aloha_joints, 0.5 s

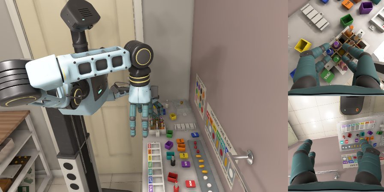R joints -3 122 23 118 -53 91 126, 364 -305 456, 0 0 -100, 0 100 0, 112, tips 19 -66 131, 19 66 131, -19 66 131, -19 -66 131. L joints -25 0 28 120 43 -81 28, 357 305 78, 46 -35 -82, -60 -80 0, 28, tips 18 22 131, 19 -22 131, -19 -22 131, -19 23 131. Torso joints 864. Base. Camera 468 -841 831, -15 87 -46, 99 14 -5
[-0.432, 0.006, 0.494, 2.096, 0.748, -1.406, 0.492, 0.25, 0.018, 0.022, 0.131, 0.019, -0.022, 0.131, -0.019, -0.022, 0.131, -0.019, 0.023, 0.131, -0.045, 2.127, 0.408, 2.057, -0.921, 1.585, 2.194, 1.00, 0.019, -0.066, 0.131, 0.019, 0.066, 0.131, -0.019, 0.066, 0.131, -0.019, -0.066, 0.131, 0.864, 0.000, 0.000, 0.000]

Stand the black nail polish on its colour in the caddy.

[-0.401, -0.069, 0.288, 2.239, 0.536, -1.445, 0.679, 0.26, 0.018, 0.022, 0.131, 0.019, -0.022, 0.131, -0.019, -0.023, 0.131, -0.019, 0.023, 0.131, -0.045, 2.127, 0.407, 2.057, -0.921, 1.585, 2.193, 1.00, 0.019, -0.066, 0.131, 0.019, 0.066, 0.131, -0.019, 0.066, 0.131, -0.019, -0.066, 0.131, 0.864, 0.000, 0.000, 0.000]
